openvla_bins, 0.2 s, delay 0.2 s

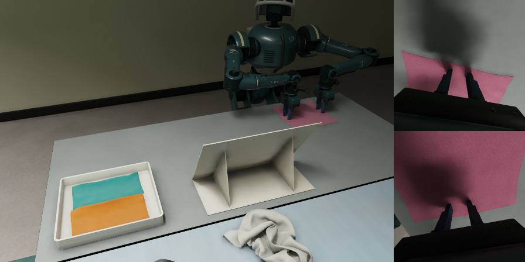R 468 -81 1613, 2 85 53, 31 50 -81, 33. L 659 -117 1662, 2 85 53, 30 50 -81, 33. Base. Camera 807, -2 -85 -53

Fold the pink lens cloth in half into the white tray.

128 128 128 127 128 128 66 128 128 127 128 128 128 65 128 128 128
